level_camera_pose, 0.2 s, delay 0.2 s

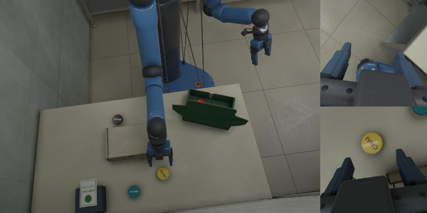R -67 1059 178, 2 90 -44, -100 -1 -5, 80. L 451 1025 696, 26 91 -34, -80 0 -60, 80. Base. Camera 1159, -6 92 39, 100 7 0
R483765294502590456400499495080 L613756424526591466420500440080 B500500500

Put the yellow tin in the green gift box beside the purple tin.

R485767290503592460400500491080 L613756424526591466420500439080
